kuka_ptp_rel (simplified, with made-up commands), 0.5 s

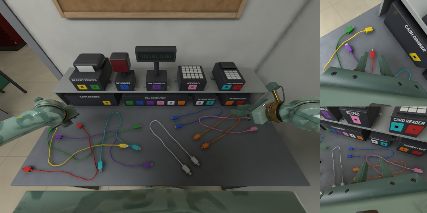R joints -10 75 -3 124 78 -47 15, 428 -332 196, 58 36 -73, 53 -85 1, 35. L joints 26 69 -47 113 55 -88 115, 432 444 110, 40 35 -85, 67 -75 0, 33. Torso joints 399. Base. Head 0 53. Camera 120 0 628, 60 0 -80, 0 -100 0

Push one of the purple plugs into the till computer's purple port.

R: PTP_REL {A1 0.12, A2 -0.04, A3 -0.09, A4 0.03, A5 -0.05, A6 -0.09, A7 0.09}
L: PTP_REL {A1 -3.41, A2 -4.77, A3 5.24, A4 -8.92, A5 5.30, A6 -19.65, A7 28.95}
